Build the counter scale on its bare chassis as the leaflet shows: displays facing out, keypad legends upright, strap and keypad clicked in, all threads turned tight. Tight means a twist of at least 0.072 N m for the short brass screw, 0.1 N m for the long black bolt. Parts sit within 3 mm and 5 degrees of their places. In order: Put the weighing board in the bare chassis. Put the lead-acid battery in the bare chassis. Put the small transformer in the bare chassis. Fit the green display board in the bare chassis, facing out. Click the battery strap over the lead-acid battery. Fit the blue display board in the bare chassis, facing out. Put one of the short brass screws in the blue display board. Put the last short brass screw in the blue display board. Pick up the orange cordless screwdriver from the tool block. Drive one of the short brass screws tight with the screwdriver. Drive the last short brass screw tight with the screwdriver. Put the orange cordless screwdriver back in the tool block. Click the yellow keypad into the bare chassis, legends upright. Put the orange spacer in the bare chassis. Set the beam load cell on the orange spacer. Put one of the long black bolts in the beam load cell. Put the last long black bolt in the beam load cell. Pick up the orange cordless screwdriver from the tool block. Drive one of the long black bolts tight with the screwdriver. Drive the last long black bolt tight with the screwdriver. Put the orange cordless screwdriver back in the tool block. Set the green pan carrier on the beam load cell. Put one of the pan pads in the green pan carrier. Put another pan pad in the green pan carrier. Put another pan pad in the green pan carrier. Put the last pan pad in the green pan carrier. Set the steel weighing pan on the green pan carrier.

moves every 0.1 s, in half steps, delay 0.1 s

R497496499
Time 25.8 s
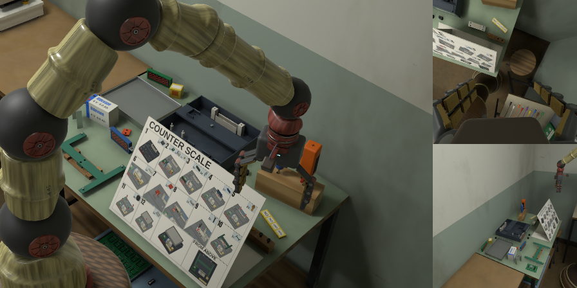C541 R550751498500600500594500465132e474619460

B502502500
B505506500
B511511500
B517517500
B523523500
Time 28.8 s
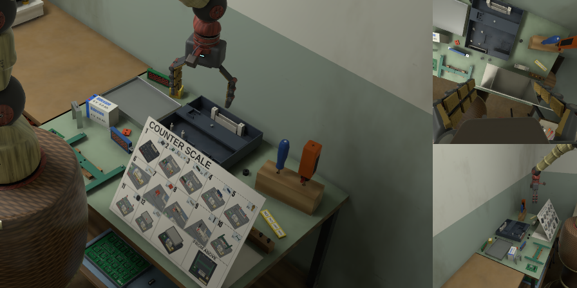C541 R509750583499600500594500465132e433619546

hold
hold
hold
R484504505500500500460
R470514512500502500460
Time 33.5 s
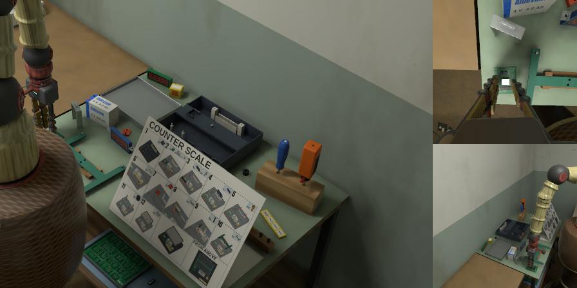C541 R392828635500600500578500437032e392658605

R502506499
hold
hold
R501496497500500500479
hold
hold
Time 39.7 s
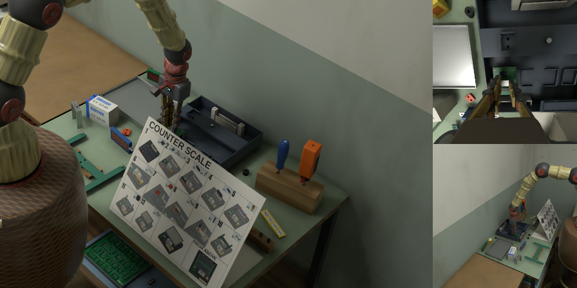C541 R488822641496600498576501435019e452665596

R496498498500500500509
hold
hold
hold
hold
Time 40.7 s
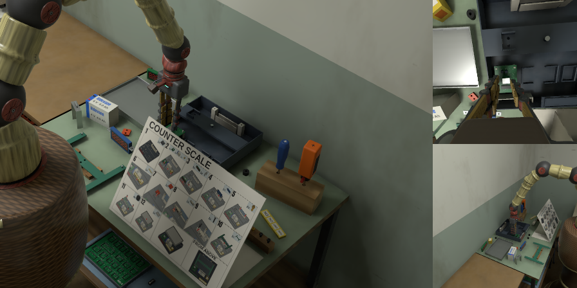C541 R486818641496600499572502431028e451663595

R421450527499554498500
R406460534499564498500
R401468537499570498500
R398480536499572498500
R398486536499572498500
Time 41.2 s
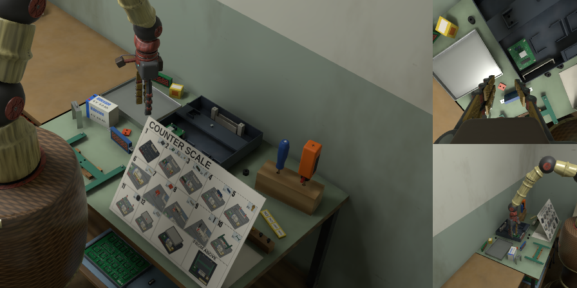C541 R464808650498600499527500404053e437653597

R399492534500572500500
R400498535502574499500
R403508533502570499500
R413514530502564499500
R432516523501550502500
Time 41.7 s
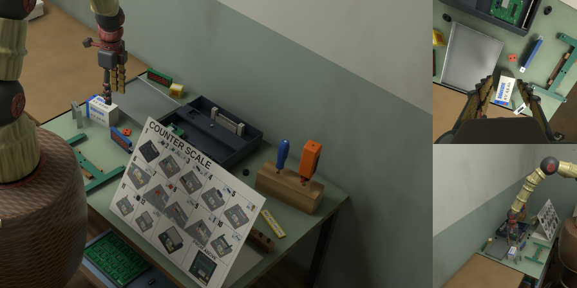C541 R438808659501600499464500407060e421651602

R456512515501534502500
R476506507501520502500
hold
hold
hold
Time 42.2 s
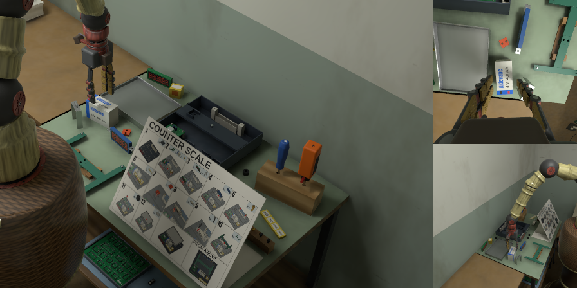C541 R429811663500600499444500417060e415654606

hold
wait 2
R502496496
hold
R502496496
hold
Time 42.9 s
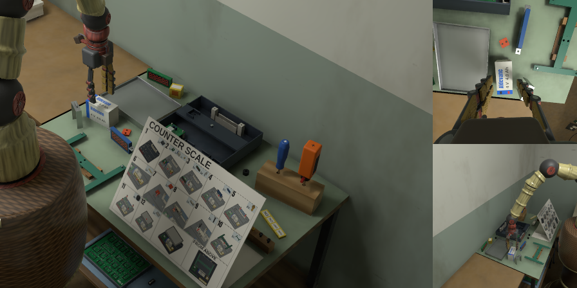C541 R430811662500600500444500417060e415654606

hold
R503504498
R503510498
R503520498
R503526498
R502532496
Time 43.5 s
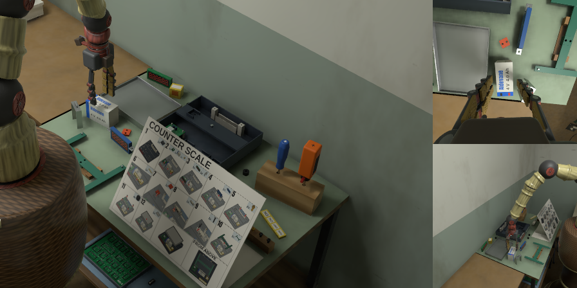C541 R430814663500600500444500417060e416656607

R502530496502502499500
R502526499
R502520499
R501516497
R501508497
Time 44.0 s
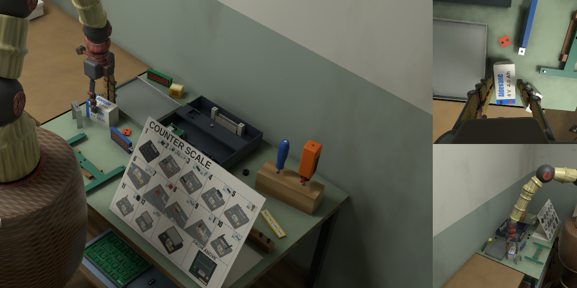C541 R430822663501600500444500417060e416662610

hold
hold
R502496496500500500478
hold
hold
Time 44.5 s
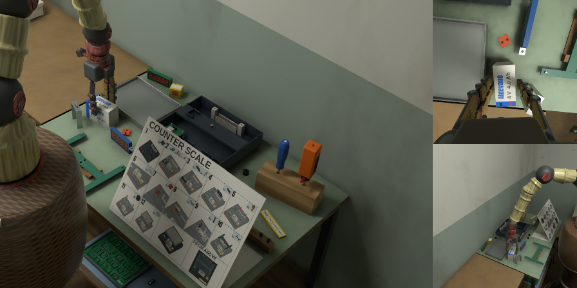C541 R430823663501600500444500417060e417663611

hold
hold
hold
hold
hold
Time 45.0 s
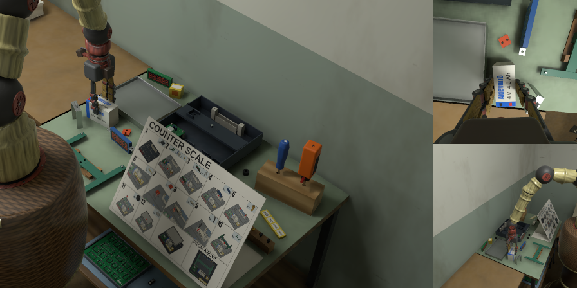C541 R430823662501600500444500417046e417663611

hold
hold
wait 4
R504488495
R511476491
R530452484
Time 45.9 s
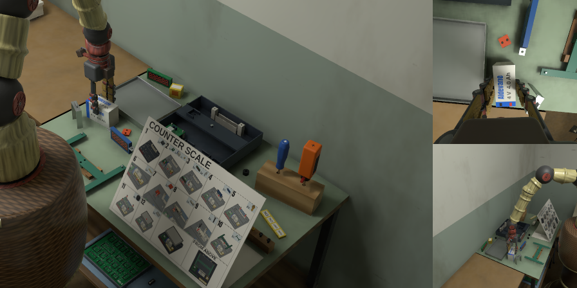C541 R431823662501600500444500417046e417663611

R550432474501502502500
R569418463501504502500
R584420453500504500500
R596432451499504498500
R602448448499504498500
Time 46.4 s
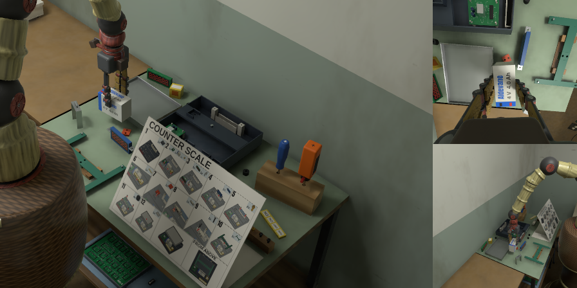C541 R444808655500600501442501419046e423650600

R605462445499506498500
R611470444499506498500
R612476441497506499500
R612480441499506498500
R610492442499506498500
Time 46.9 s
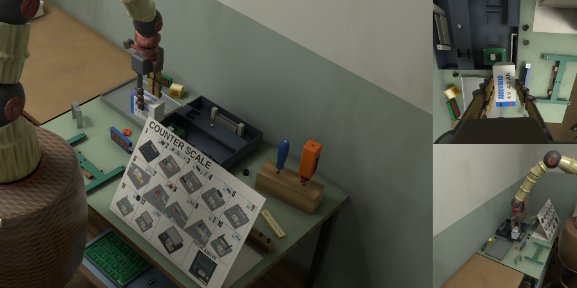C541 R472800641500600500438500421046e437645589

R608506443
R601526446499504498500
R593540453499504498500
R572550461499504498500
R552550473
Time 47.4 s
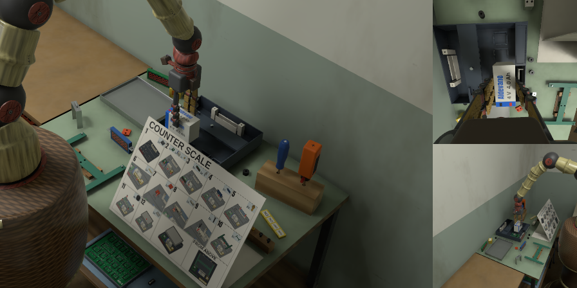C541 R499804627500600499435499424046e453651583

R524538485501502497500
R506524494
hold
R497498499
hold
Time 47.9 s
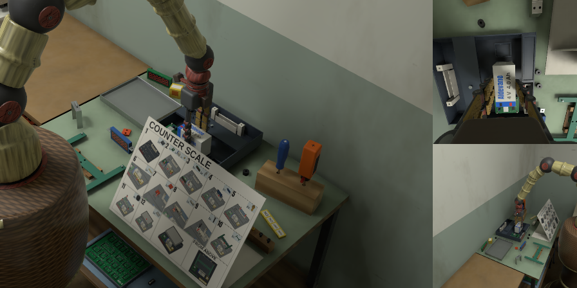C541 R506815623500600499434500425046e460659583

R499494498
hold
hold
R496492500
hold
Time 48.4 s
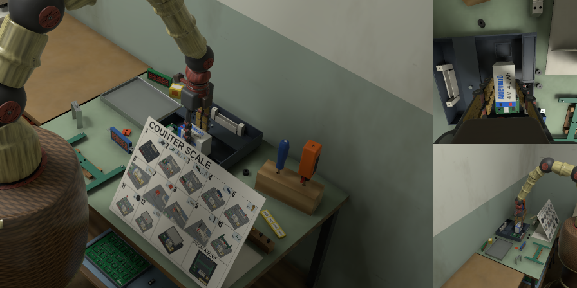C541 R507815623501600500434500425046e460659583

R495492499
hold
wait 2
R497494499
R498496501
R498502501
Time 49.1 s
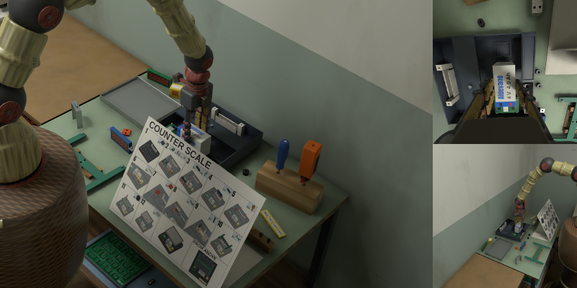C541 R506815623501600500434500425046e460659583

R498506501
R497510499
R497510499
R496508498
R497504499
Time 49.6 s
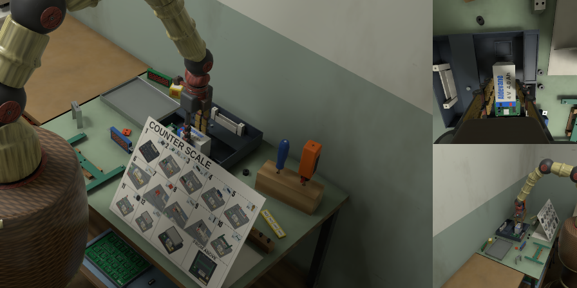C541 R506818624501600500434500425046e461661584

R497498499
hold
hold
R497496499500500500510
R499496498500500500509
hold
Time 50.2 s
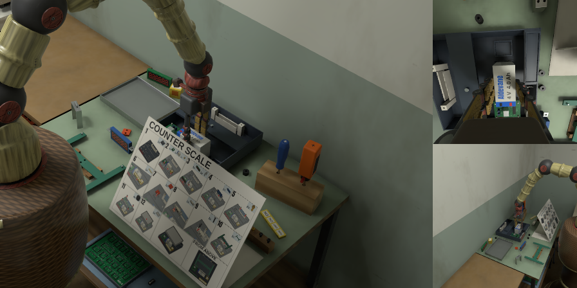C541 R506820624500600500434500425046e461663585

hold
hold
hold
R496492498
R496482498
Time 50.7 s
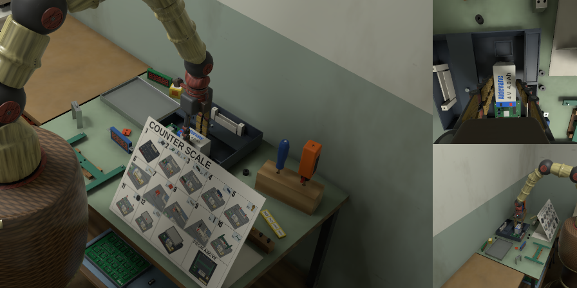C541 R506819624500600500434500425055e461663585

R497466502500496500500
R495450508500492500500
R490438522502482499497
R486432542502468499500
R482436563502452499500
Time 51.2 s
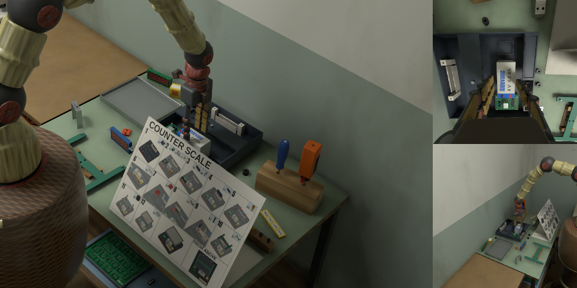C541 R506812625501600500437500422055e458657583

R480446582503440498500
R476460592503432498500
R476476594503428498500
R477488593505428497500
R475502590504428495500
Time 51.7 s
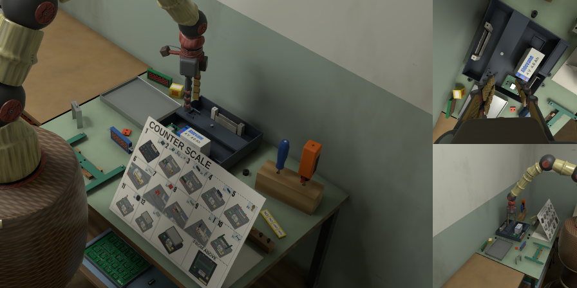C541 R501799647502600503489503401052e451653590

R476506592504428495500
R475510593504428495500
R477512593506430494500
R476518592505430492500
R475530590505430492500
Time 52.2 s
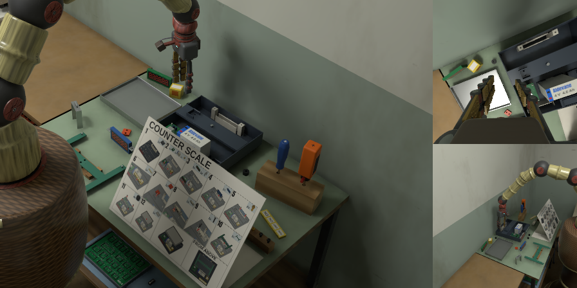C541 R496801670502600507547505412052e448662602

R478544591505430492500
R479554585504434491500
R481558577505440490500
R484548559505452492500
R489532540504468495500
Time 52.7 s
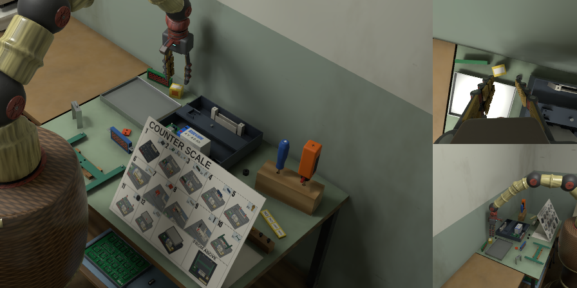C541 R490814696503599511592501460052e445680615

R495514519503482498500
R498504504
hold
R501496497
hold
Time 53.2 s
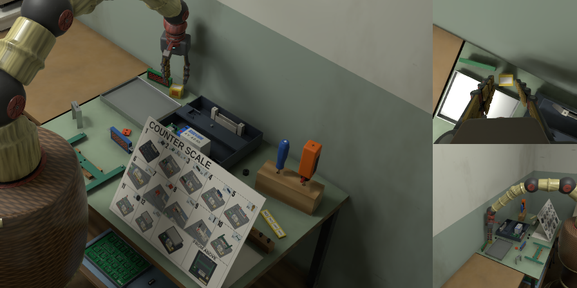C541 R488819702503599513597500476052e445687618

hold
hold
R501496497
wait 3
R501504497
R502512496
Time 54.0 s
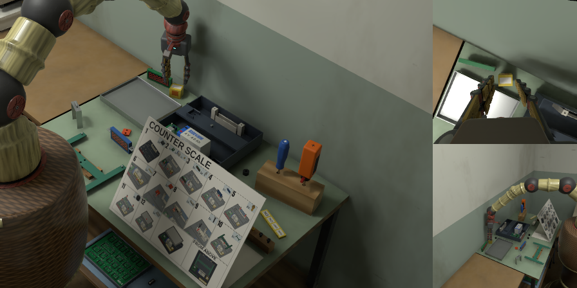C541 R489819702503599513597500476052e445687618

R501524495502502499500
R501530497
R500532496
R499526498
R499516498
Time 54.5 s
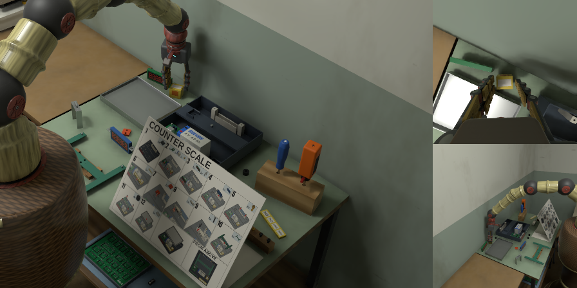C541 R489826701504599514597500475052e446692618

R499508498
R500502496
hold
R498496497500502500481
hold
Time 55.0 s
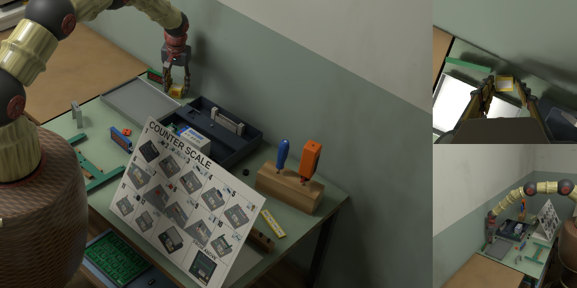C541 R489829701504599514597500475052e446694619

hold
hold
hold
hold
hold
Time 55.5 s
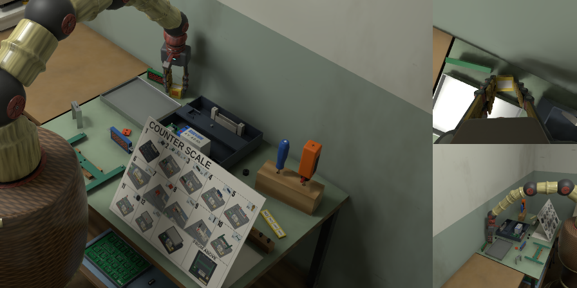C541 R489829701504599514597500474041e446694619

hold
hold
R501496497
R501496497500500500490
hold
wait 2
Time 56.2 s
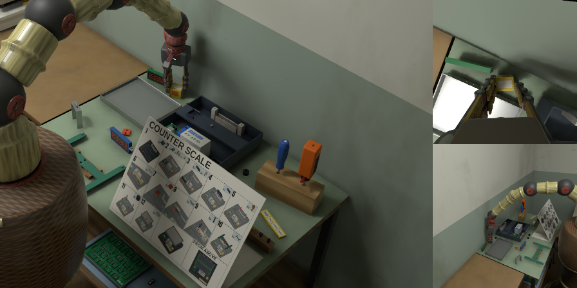C541 R489829701504599514597500474041e446694619

hold
hold
hold
R500486493500498500500
R502474485500494500500
R511450468500488500500
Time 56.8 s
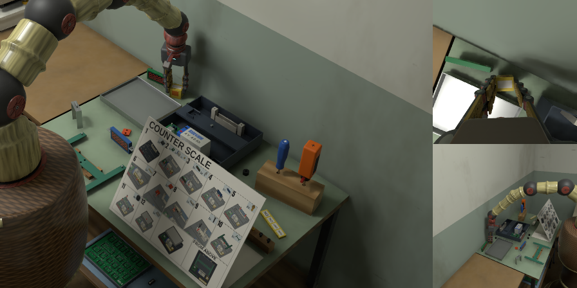C541 R489829701504599513597500474041e446694619

R519432446497482499500
R529418424497476499500
R533418408498470501500
R536424398498466501500
R539434394496464500500
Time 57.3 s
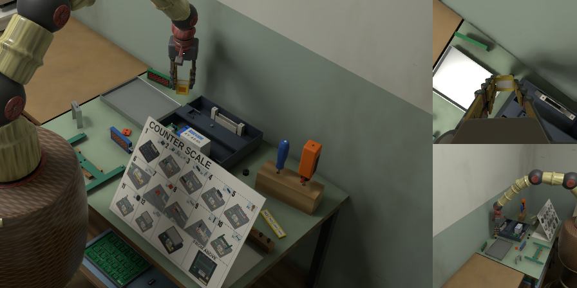C541 R496811683501599514600499495041e449675609

R540448389496462500500
R542458385497460499500
R542464381498458501500
R543466378498458501500
R544468380498460501500
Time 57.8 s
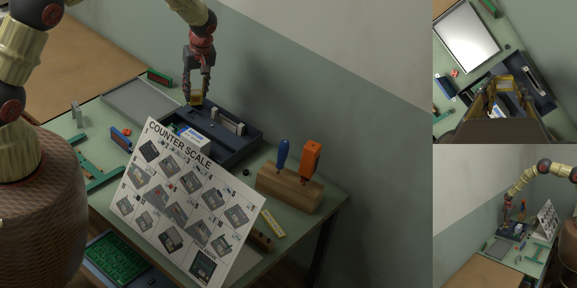C541 R507800654497599512595500531041e455659591

R542474381498460501500
R542486381498458501500
R540504382498458501500
R537522388500462500500
R535538399500466500500
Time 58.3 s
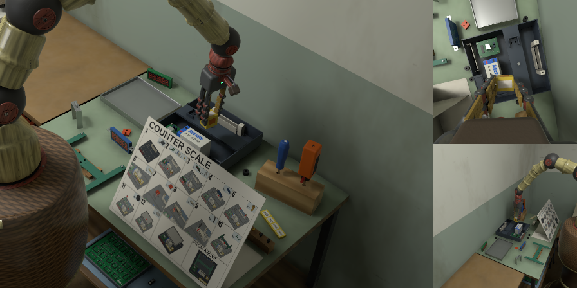C541 R518797623491599510578501563041e462653575

R527554425500474500500
R516566450499482498500
R506572475499492498500
R500566493
R497550499
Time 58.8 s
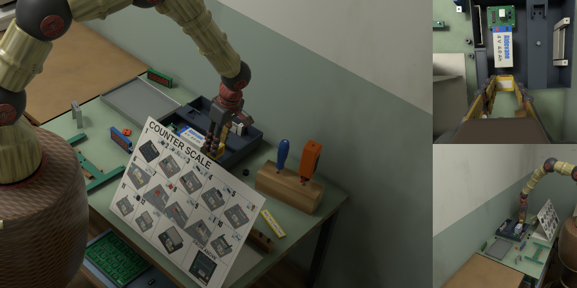C541 R524812609489599509566500575041e472662570

R497530499
R496510498
hold
hold
hold
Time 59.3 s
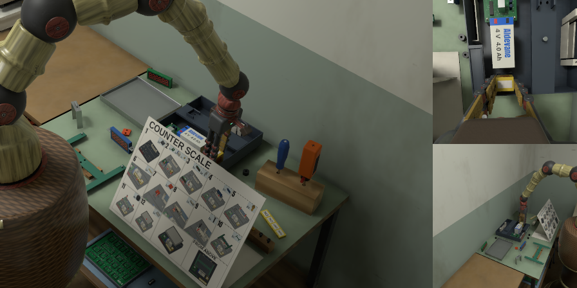C541 R523820609490599509566500575041e474668571

hold
hold
hold
R496494500
hold
hold
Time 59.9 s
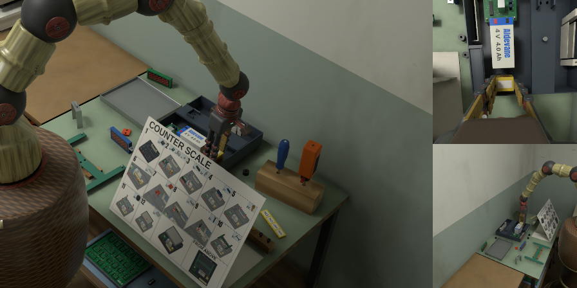C541 R523820609489599509566500575041e474668571

hold
R497498499
R497500499
R497504499502498499500
R497508499
R496512498
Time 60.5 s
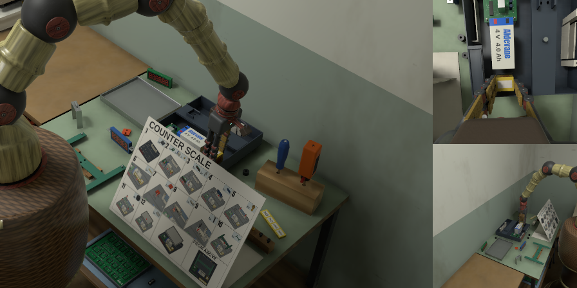C541 R523821609489599509566500575041e474669571

R499512498
R499510498
R497506499
hold
hold
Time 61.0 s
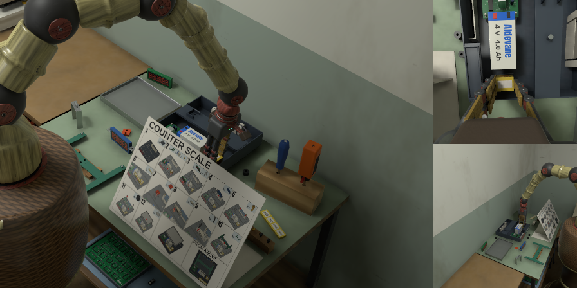C541 R523825609490599509565500576041e475671572

R497498499500500500510
R497498499500500500509
hold
hold
hold
hold
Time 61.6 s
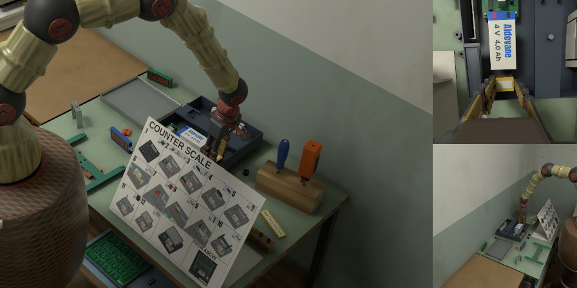C541 R523825609489599509565500576048e475672572

hold
hold
R496490498
R496480498
R497462499
R497444502
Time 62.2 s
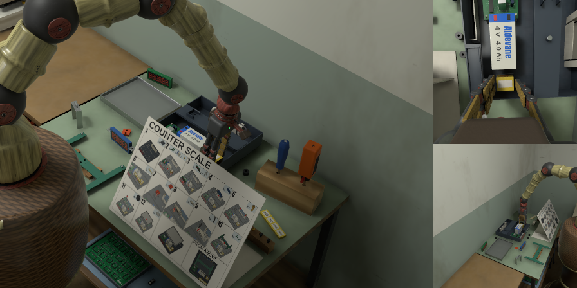C541 R523823609489599509565500576050e475670572

R491430512502500499471
R483428529
R472432554499498498500
R459440579498496497500
R452450597500494496500
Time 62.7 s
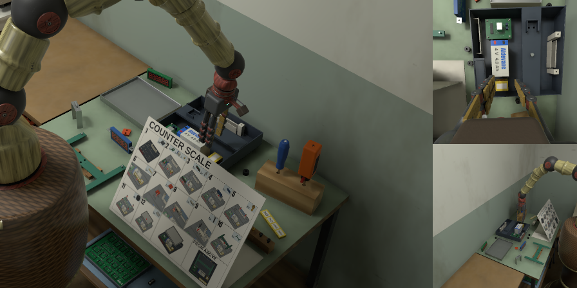C541 R519807617491599509565499576047e468659572

R449458604501494495500
R448468607
R444480609502496496500
R445492610501496495500
R444502611501496495500
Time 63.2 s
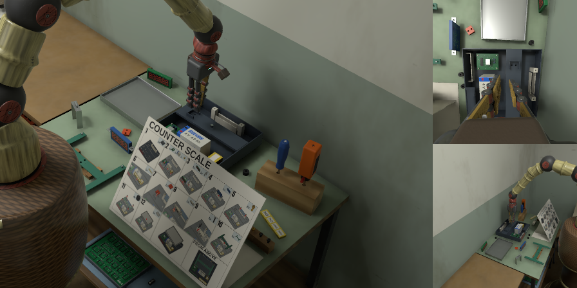C541 R507799643495599509562496579021e456656585

R444506611501496495500
R444506612502494496500
R445504613502494496500
R444506611501496495500
R445512610501496495500
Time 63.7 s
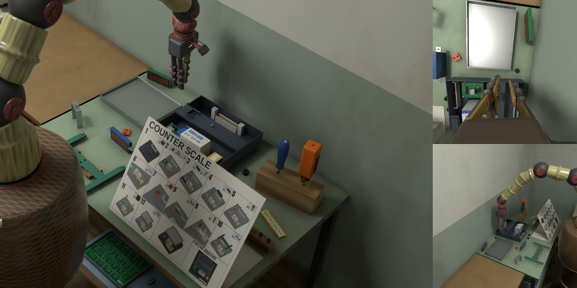C541 R492801676499600508558494582021e448663601

R445520606501496495500
R447532605501496495500
R449544601502496496500
R454550594502496496500
R459548586502496496500
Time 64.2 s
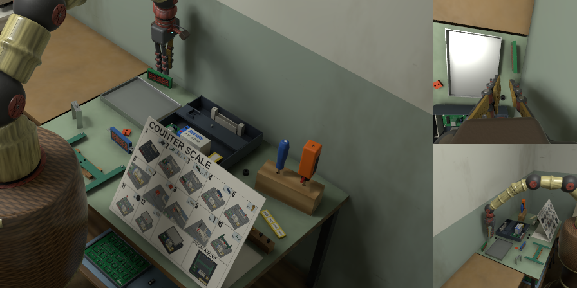C541 R478810704503600507554492584021e439680618

R467538569502496496500
R478526544
R489510521
R499500505
hold
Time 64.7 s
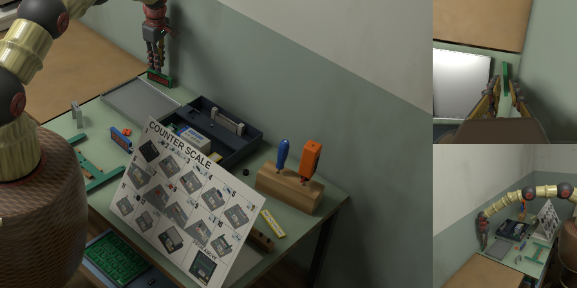C541 R472818718505600507552491585021e434696626

hold
hold
hold
hold
R503496493
